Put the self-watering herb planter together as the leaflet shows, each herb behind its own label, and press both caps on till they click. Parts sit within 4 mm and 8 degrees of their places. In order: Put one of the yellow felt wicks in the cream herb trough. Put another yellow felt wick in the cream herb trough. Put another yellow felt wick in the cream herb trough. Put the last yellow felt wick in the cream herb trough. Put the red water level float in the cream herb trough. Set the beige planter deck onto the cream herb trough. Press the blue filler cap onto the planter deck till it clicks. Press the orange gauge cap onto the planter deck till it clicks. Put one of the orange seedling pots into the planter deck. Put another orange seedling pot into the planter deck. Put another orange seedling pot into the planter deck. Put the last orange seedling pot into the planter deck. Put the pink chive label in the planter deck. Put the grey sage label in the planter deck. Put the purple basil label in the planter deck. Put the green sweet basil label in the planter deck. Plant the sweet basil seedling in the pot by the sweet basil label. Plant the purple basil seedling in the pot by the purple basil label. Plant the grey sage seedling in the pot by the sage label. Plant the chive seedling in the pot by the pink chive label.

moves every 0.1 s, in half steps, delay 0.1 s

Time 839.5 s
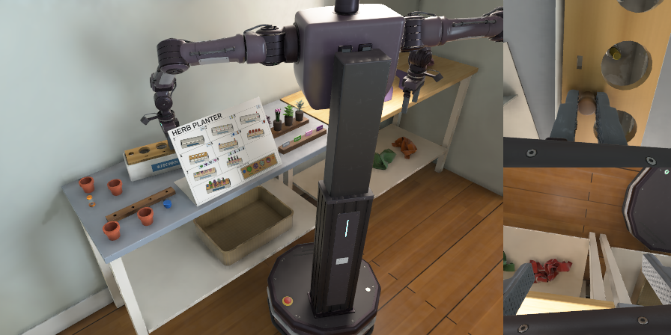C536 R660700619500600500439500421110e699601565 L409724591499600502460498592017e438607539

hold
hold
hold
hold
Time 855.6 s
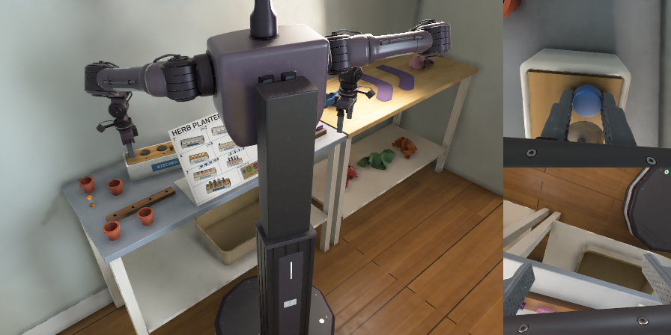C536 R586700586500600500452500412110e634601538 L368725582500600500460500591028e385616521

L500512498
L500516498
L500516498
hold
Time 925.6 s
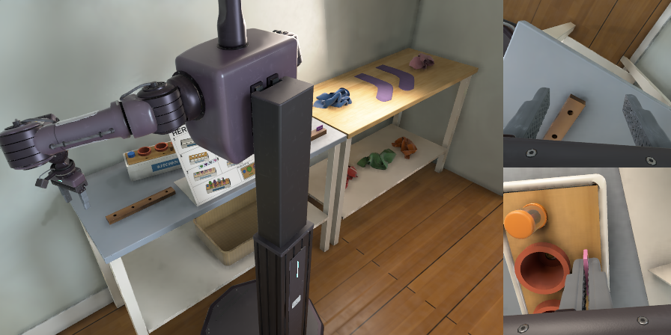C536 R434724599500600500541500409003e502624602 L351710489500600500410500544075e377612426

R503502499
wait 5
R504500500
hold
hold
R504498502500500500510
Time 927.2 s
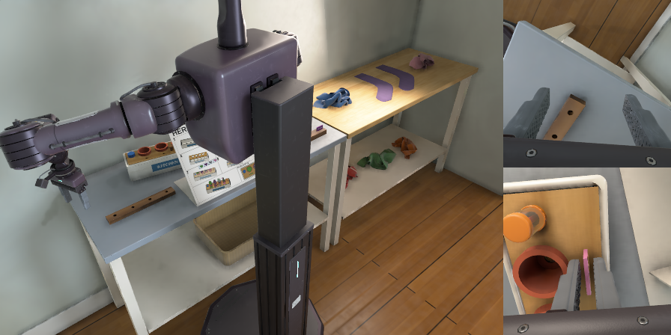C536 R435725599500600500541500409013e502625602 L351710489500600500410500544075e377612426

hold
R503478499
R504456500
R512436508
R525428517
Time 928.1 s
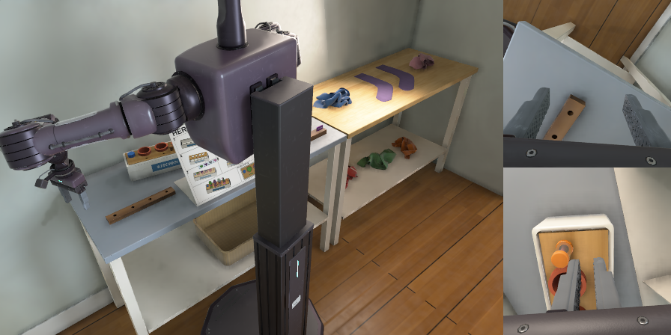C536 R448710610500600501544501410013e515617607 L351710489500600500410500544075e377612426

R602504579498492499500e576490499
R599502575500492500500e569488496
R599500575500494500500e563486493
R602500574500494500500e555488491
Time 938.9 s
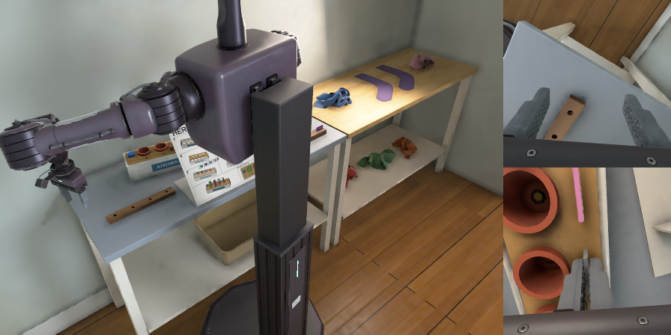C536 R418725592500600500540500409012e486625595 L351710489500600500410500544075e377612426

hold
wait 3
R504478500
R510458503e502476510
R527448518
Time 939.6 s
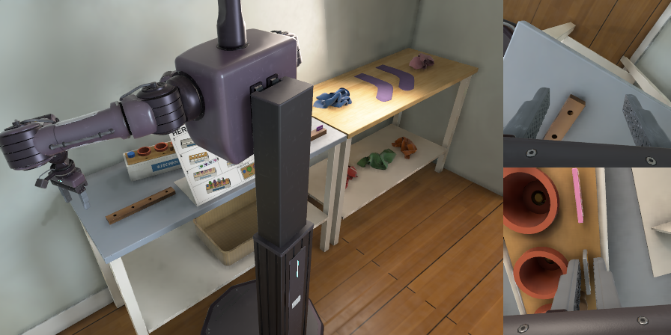C536 R418724592500600500541500409013e486624595 L351710489500600500410500544075e377612426

R550450533
R577462553500498500500
R596476569500496500500
R604484575498494499500
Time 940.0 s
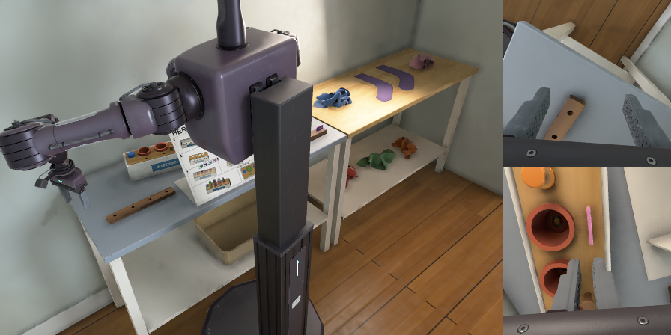C536 R428714599500600501541501409013e497618602 L351710489500600500410500544075e377612426

R605490573498494499500e585480521
R603494572500494500500e584480514
R603494572500494500500e583484507
R603496572500494500500e580488501
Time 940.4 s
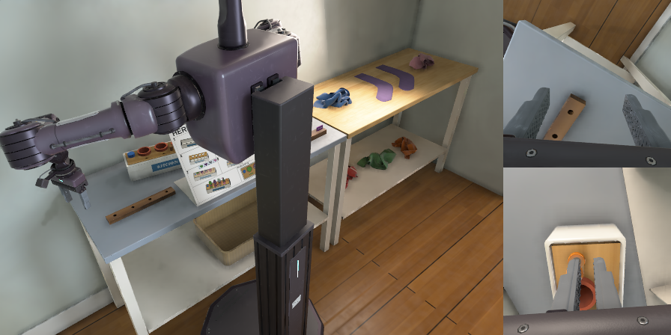C536 R451711616500600500545500411013e519614607 L351710489500600500410500544075e377612426

R602496574500496500500e571488497
R605496573500496500500e563488493
R605494571500494500500
R609496560500494500500
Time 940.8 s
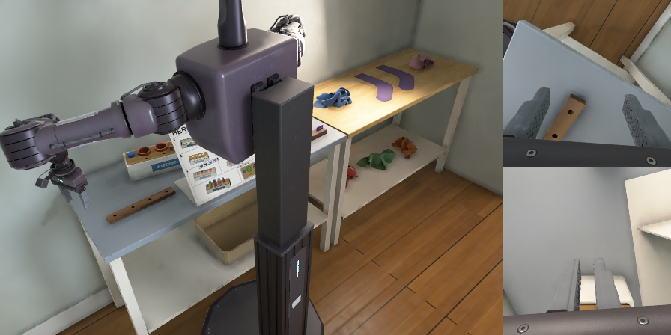C536 R473711632500600500549500413013e536611607 L351710489500600500410500544075e377612426

R613496546500496500500
R620494527500496500500
R625494512500494500500
R627494504500494500500
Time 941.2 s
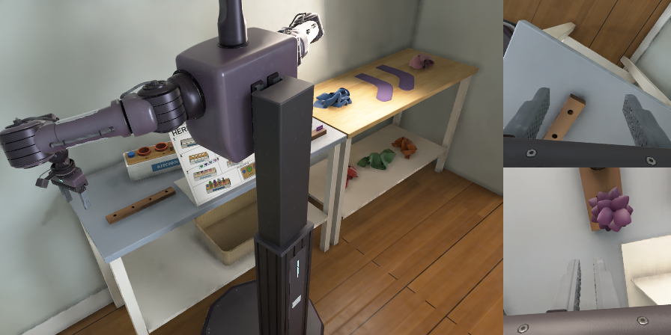C536 R498710643500600499552500415013e552609602 L351710489500600500410500544075e377611426

R628496502501496498500
R625502503501496498500
R623512504500494500500
R619528502500494500500
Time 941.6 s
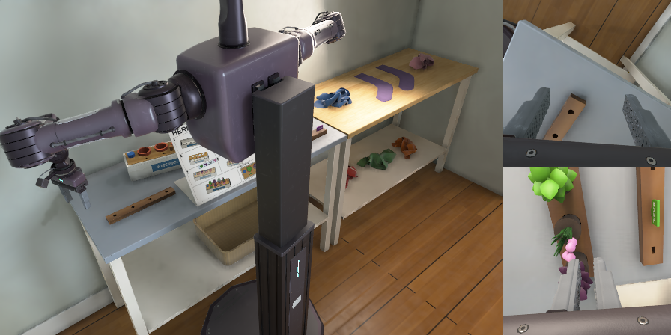C536 R523709644500600500555500417013e568606593 L351710489500600500410500544075e377611426

R617542501502496501500e526502479
R615550502502496501500e513506486
R610550502500496500500e502506496
R599544502500496500500
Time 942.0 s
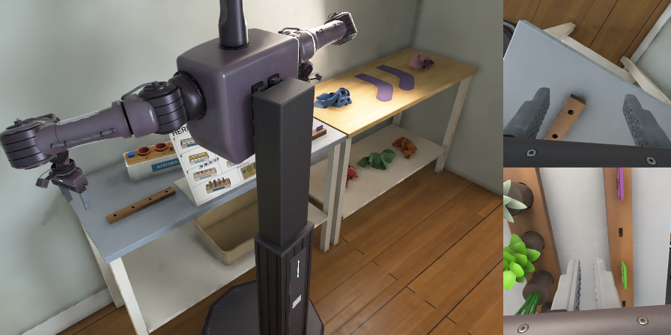C536 R552719645499600500559500419013e575606588 L351710489500600500410500544075e377612426

R582538500
R558530499503498499500
R537522498
R517510497
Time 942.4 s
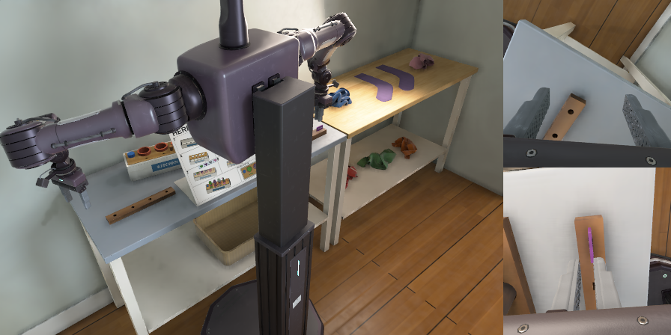C536 R570728645499600500561500421013e573607589 L351710489500600500410500544075e377612426

hold
R501498498
hold
R499502497
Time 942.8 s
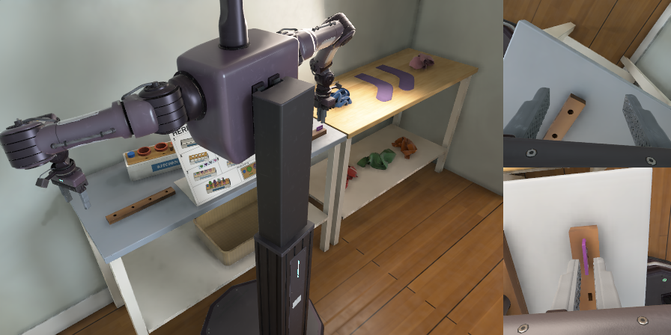C536 R573729645500600500561500421013e573608589 L351710489500600500410500544075e377612426

R496516498
R495530497
R496536498500498500500
R499534497
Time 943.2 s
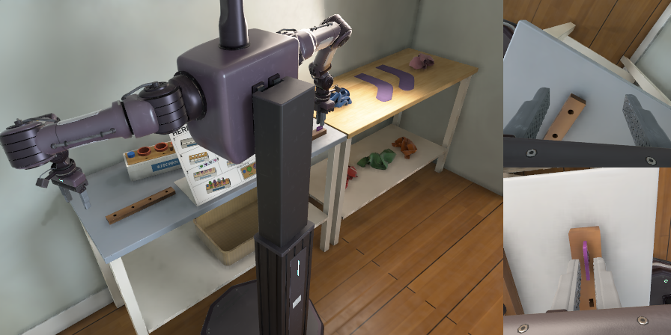C536 R572734645500600500561500421013e570609591 L351710489500600500410500544075e377612426

R499524497500500500500
R502514496
R501504498
hold
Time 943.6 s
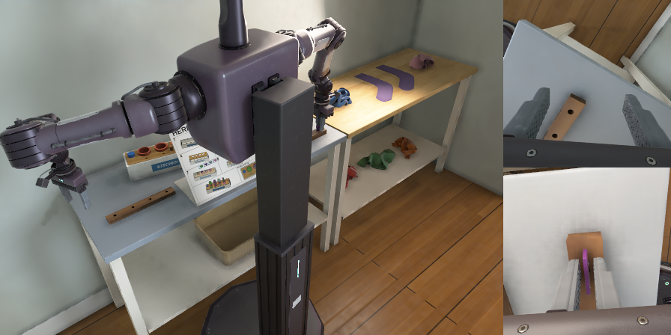C536 R572739645500600499561500421013e567612594 L351710489500600500410500544075e377612426

R499498497
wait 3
R499496497
R497496496
hold
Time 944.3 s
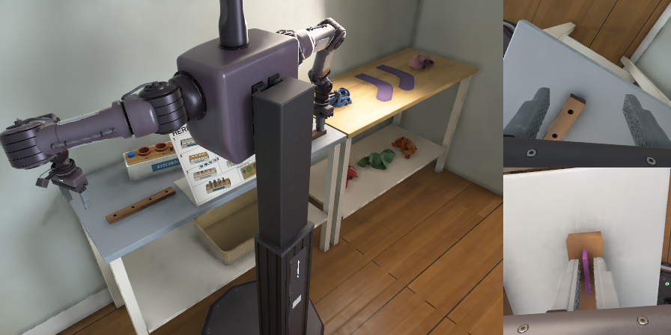C536 R572739645500600500561500421013e566612594 L351710489500600500410500544075e377612426

hold
R499498497500500500487
hold
hold
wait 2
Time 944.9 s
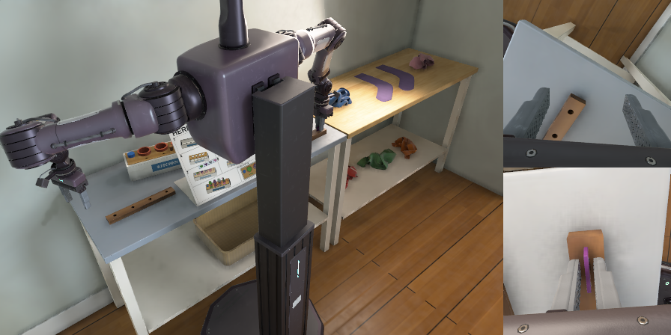C536 R571739645500600500561500421013e567612594 L351710489500600500410500544075e377612426

hold
hold
hold
R499478497
R495454496
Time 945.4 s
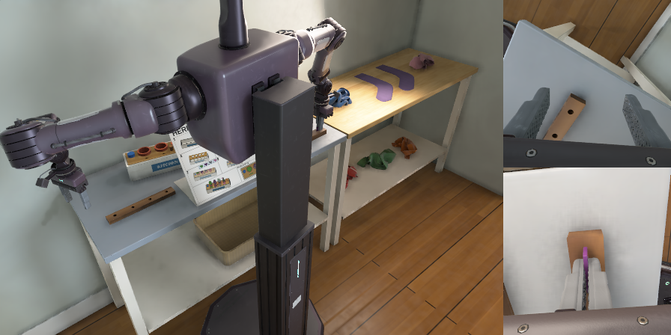C536 R571739645500600500561500421003e567612594 L351710489500600500410500544075e377612426

R478434491
R451426487
R421428479500502500500
R396434476498504499500
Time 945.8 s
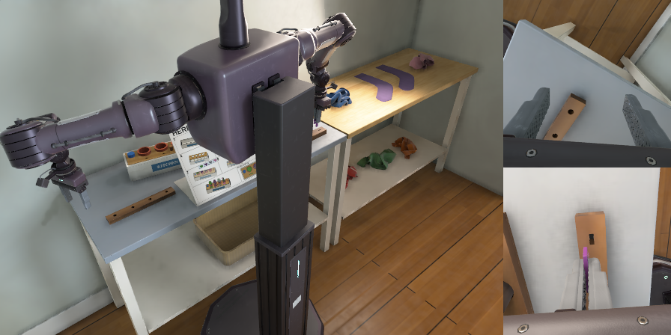C536 R566727644500600500561500421003e574606588 L351710489500600500410500544075e377612426

R385438475498504499500
R385438475498506499500
R386438473500506500500
R387438472500504500500
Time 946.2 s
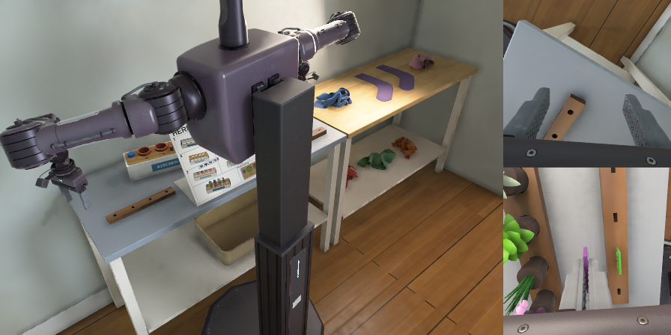C536 R542713639500600500558500419003e577605586 L351710489500600500410500544075e377612426

R389440473500504500500
R386442473499504502500
R382452474497506501500
R378468472498506499500
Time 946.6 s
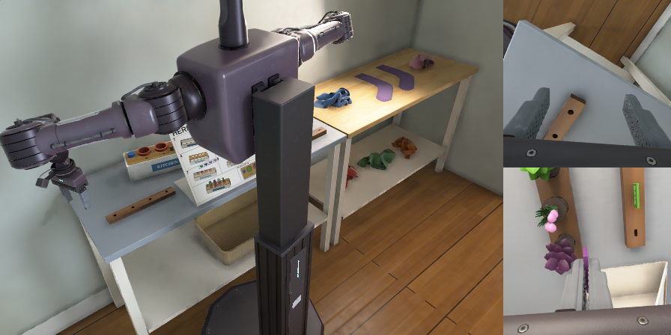C536 R517700634500600500556501417003e572605590 L351710489500600500410500544075e377612426

R374484470500504500500e416504553
R374494467500504500500e407502550
R376498462500506500500e401506543
R379500452502506501500e398502537
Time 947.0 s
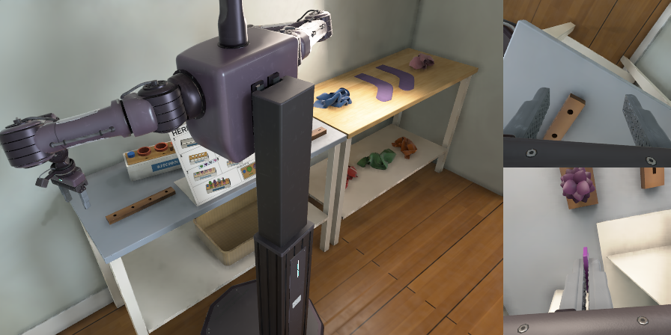C536 R489695628500600500552499415003e555607601 L351710489500600500410500544075e377611426

R382500445501506503500e394484531
R386500442499504502500e388474521 Le497498505
R388510439500504500500e377470511
R389520439500506500500e377482502
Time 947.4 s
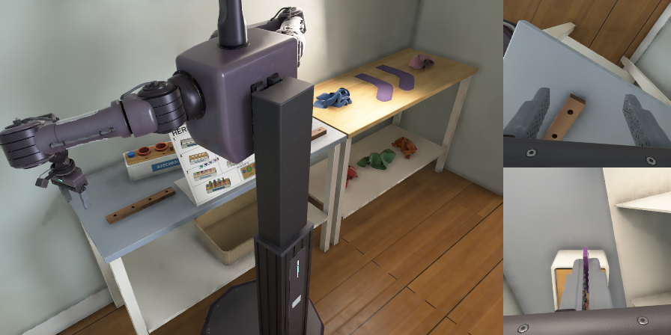C536 R463696617500600500549500413003e532604608 L351710489500600500410500544075e377611426

R388526441500506500500 Le499508506
R389530439500504500500
R392530439501504503500
R391528440501506503500
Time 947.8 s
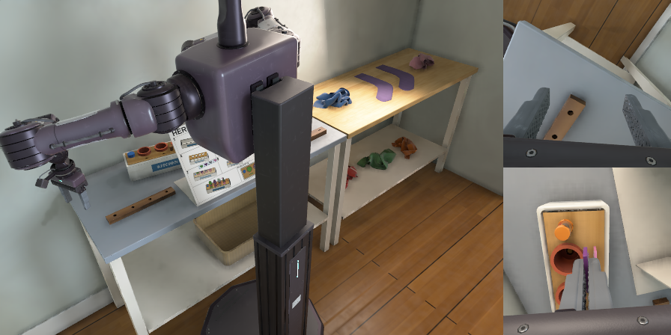C536 R437702604501600500545499411003e505604606 L351711489500600500410500544075e377612426

R393528441
R395528442501504503500e387526434
R407532448501504503500
R423534458500504500500
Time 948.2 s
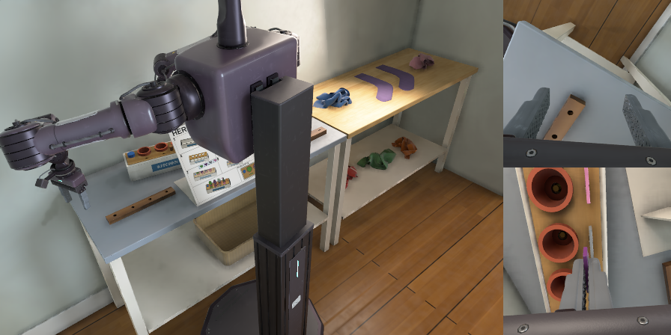C536 R413708591501600500542500409003e481610595 L351710489500600500410500544075e377612426

R453534473500502500500
R478532487
R495520497
R503504499
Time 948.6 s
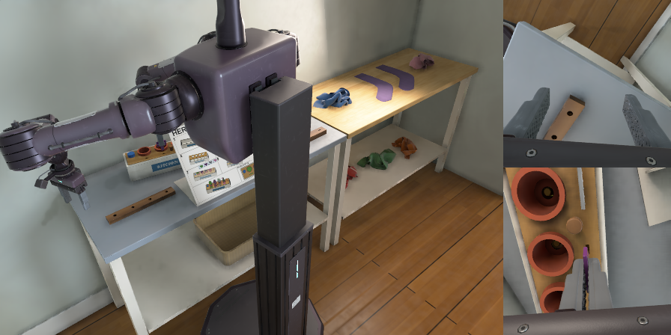C536 R400716585501600500540500408003e468616582 L350711489500600500410500544075e377612426

hold
hold
hold
hold
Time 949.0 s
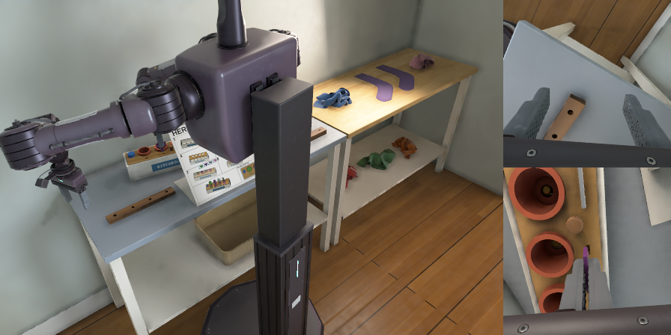C536 R400717585500600500540500408003e468617582 L351710489500600500410500544075e377612426

R506498501
R508500502
hold
hold
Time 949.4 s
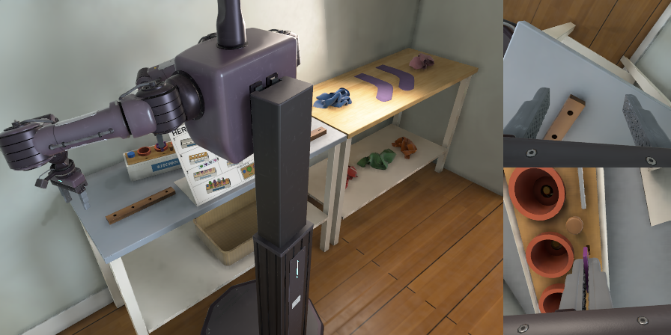C536 R400717585501600500540500408003e468617582 L351710489500600500410500544075e377612426

hold
hold
R507502499
R507506499499498502500
R507508499
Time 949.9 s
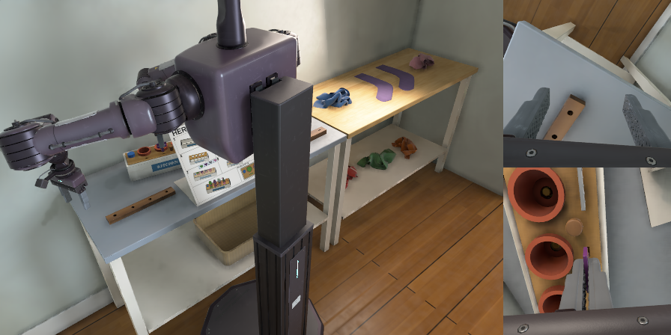C536 R400718585500600500540500409003e468617582 L351710489500600500410500544075e377612426

R507508499
R504508500
R503504499
R504500497
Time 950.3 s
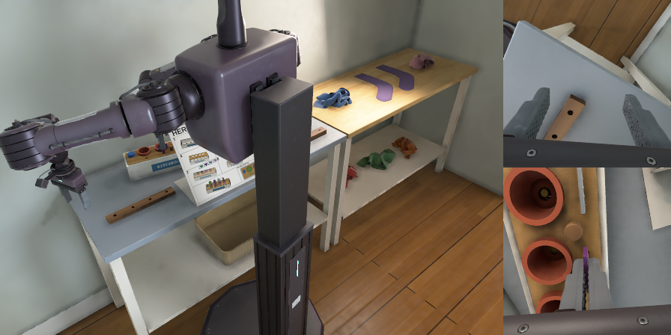C536 R401720585500600500541500409003e469618582 L351710489500600500410500544075e377612426

R506500496
hold
R505502498
R504506500
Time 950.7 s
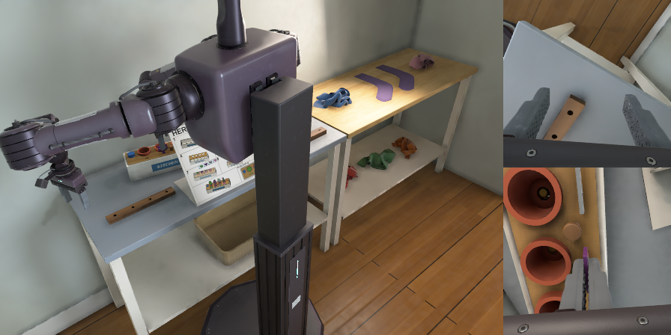C536 R401720584500600500541500409003e469618582 L351710489500600500410500544075e377612426

R504508500
R504508500
R504510500
R504510500
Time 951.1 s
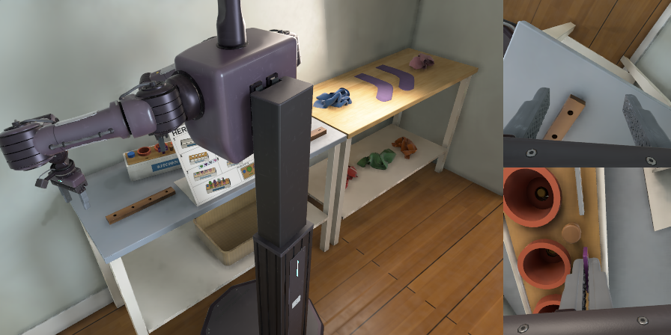C536 R401722584500600500541500409003e468620582 L351710489500600500410500544075e377612426

R504510500
R504508500
R504506500
hold
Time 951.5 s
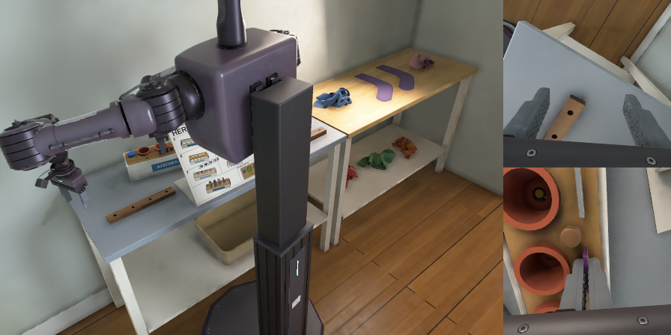C536 R401725584500600500541500409003e468621580 L351710489500600500410500544075e377612426

hold
hold
R505498498500500500510
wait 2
R503498499
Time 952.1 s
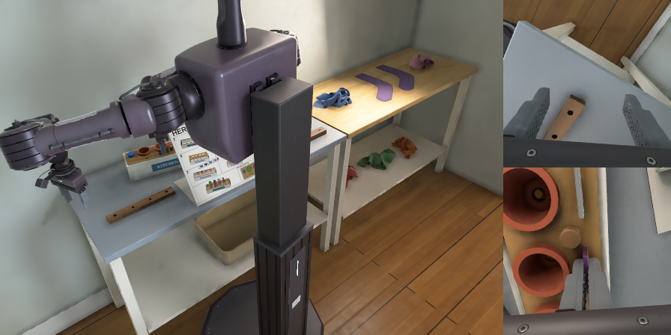C536 R401725584500600500541500409005e468622580 L351710489500600500410500544075e377612426

hold
hold
hold
hold
R504476500
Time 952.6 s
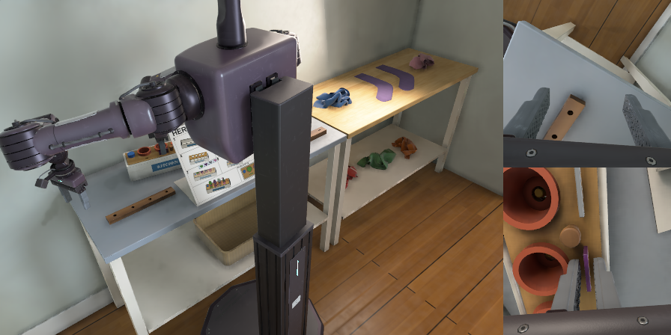C536 R401725584500600500541500409013e467622580 L351710489500600500410500544075e377612426

R510456503
R533450518
R560456536500498500500e550464558
R588468556500496500500
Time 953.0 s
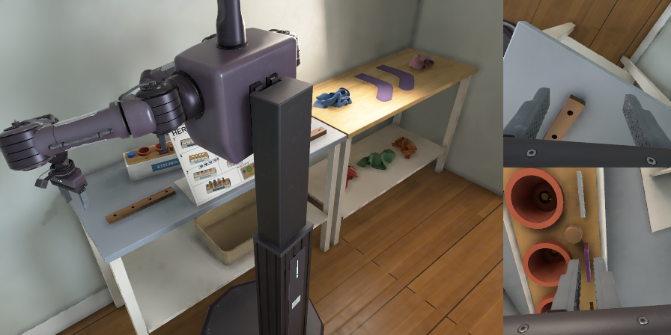C536 R403718586500600500541500409013e471617586 L350711489500600500410500544075e377612426

R607482568500496500500
R610488571500496500500
R611490570500494500500
R611490569500494500500e593478537
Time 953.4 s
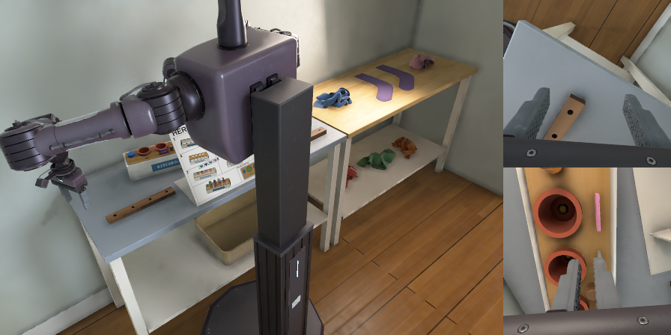C536 R424713600500600500544500410013e492611601 L351710489500600500410500544075e377612426

R611494569498494499500e587480527
R611496570498494499500e589488519
R612500572500494500500e590490511
R610500571500494500500e581494506
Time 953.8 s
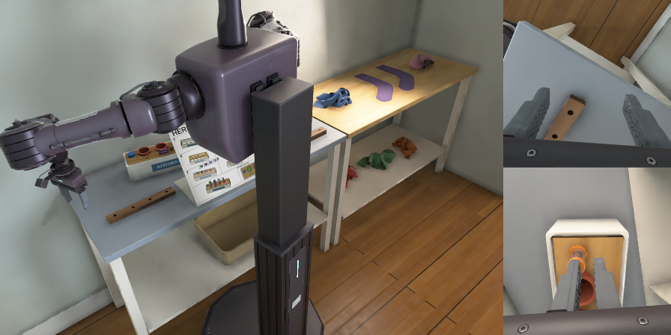C536 R448712615500600500548500412013e514607607 L351710489500600500410500544075e377612426

R610500571500496500500e575492501
R611500570500496500500
R611500570501494498500
R615500561501494498500
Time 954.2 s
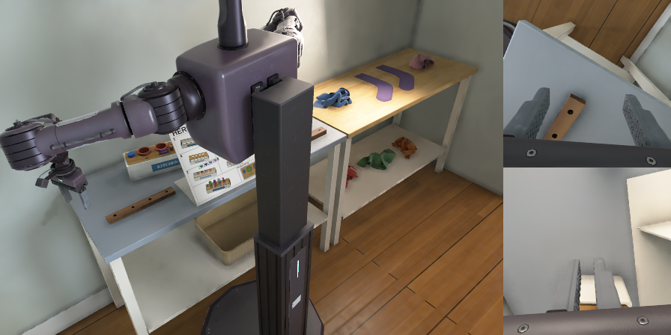C536 R473712631499600500551500414013e533605607 L351710489500600500410500544075e377612426

R619500547500494500500
R623500513500494500500
R625502481500494500500
R624506460502494501500
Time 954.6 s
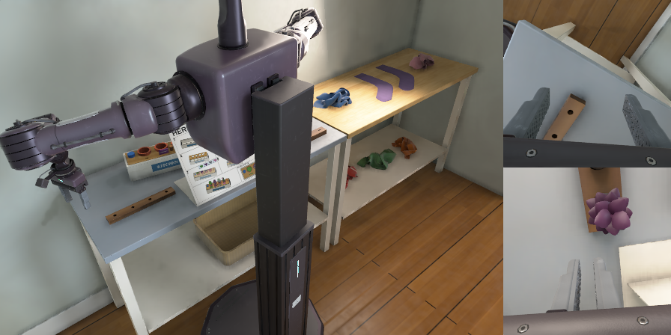C536 R499713641500600499556500417013e551605603 L351710489500600500410500544075e377612426

R620514454503496499500
R614532453501496498500
R605550458498494499500
R593552465
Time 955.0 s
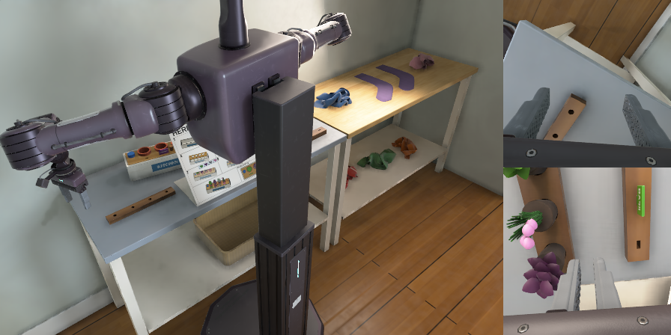C536 R522715633500600501558501419013e572607590 L351710489500600500410500544075e377612426

R579546470500498500500
R558536477
R539528483
R518514491
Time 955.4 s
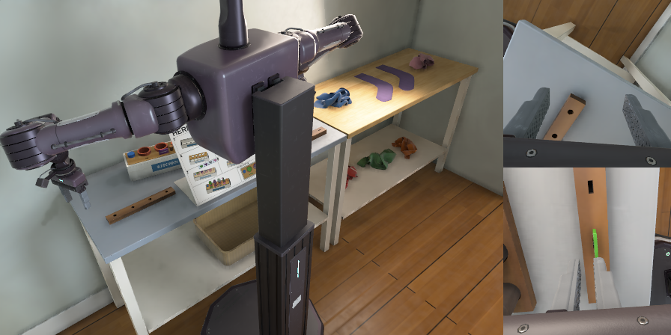C536 R542727625500600500561500421013e579607584 L351710489500600500410500544075e377612426

hold
hold
hold
R501498498
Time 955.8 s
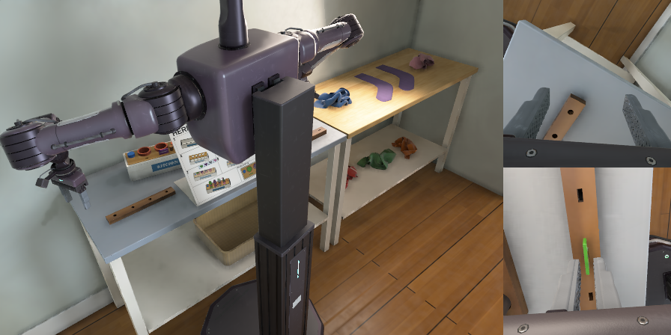C536 R545729624500600500561500420013e579607583 L351710489500600500410500544075e377612426

hold
R499498497
hold
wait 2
R499516497
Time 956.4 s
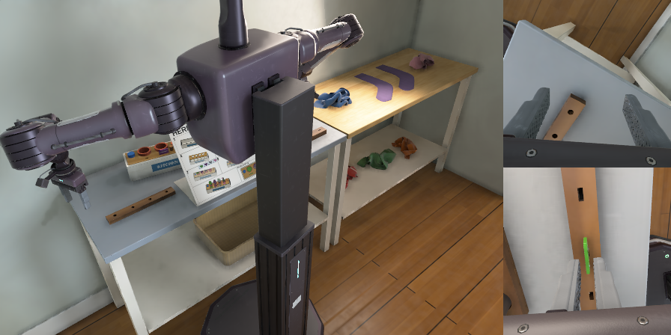C536 R544729624500600500561500420013e579607583 L351710489500600500410500544075e377612426

R499532497502498501500
R499538497
R501536498
R501526498
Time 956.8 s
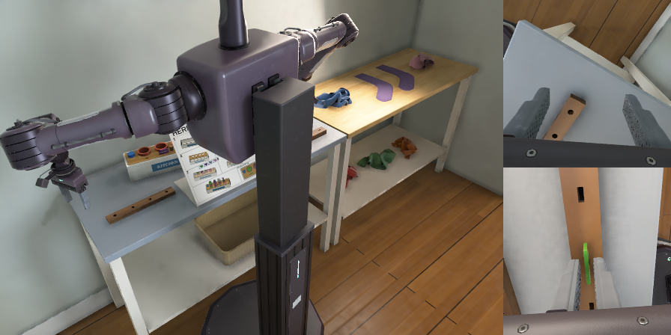C536 R544736624500600500561500421013e575607587 L351710489500600500410500544075e377612426

R501514498
R499504497500500500500
hold
hold
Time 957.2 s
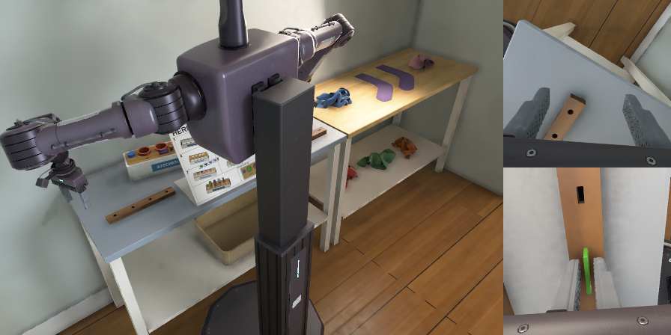C536 R544739624500600500561500421013e572608590 L351710489500600500410500544075e377612426

hold
R501498498500500500487
hold
R501500498
hold
R501498498
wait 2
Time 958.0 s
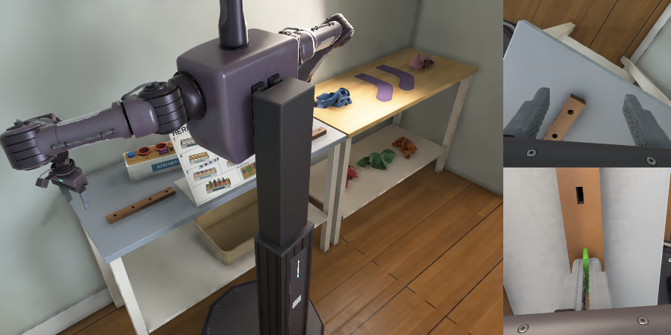C536 R544740624500600500561500421003e572608590 L351710489500600500410500544075e377612426

hold
R501480498
R498456499
R484436506
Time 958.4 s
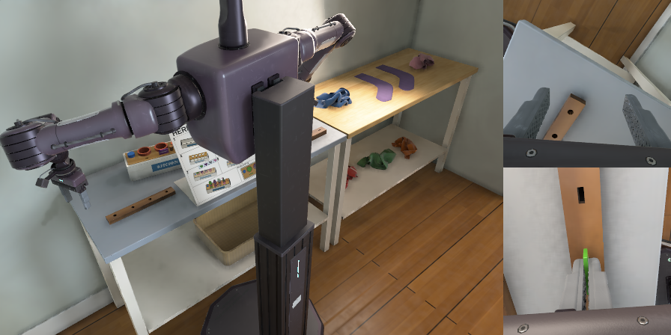C536 R544737624500600500561500421003e573608589 L351710489500600500410500544075e377612426

R468424516500502500500
R443420530500508500500
R419422543500512500500
R409424549499512497500
